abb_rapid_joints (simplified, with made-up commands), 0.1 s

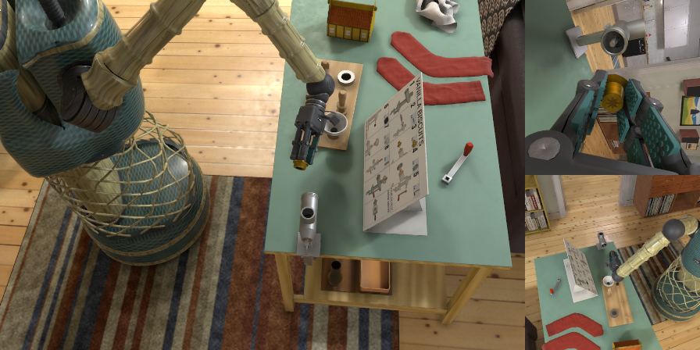R joints 126 -11 -14 103 -47 -77 -93, 623 -453 141, -50 -83 -24, -52 6 85, 24. Torso joints 492. Base. Camera 416 -1280 1489, 5 51 -86, 97 -25 -9
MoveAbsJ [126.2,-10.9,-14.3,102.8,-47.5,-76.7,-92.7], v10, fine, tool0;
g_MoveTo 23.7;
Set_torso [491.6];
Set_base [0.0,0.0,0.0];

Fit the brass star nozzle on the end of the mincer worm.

MoveAbsJ [122.4,-10.2,-15.7,106.9,-59.2,-76.9,-91.8], v300, fine, tool0;
g_MoveTo 0.0;
Set_base [0.0,-0.1,0.0];
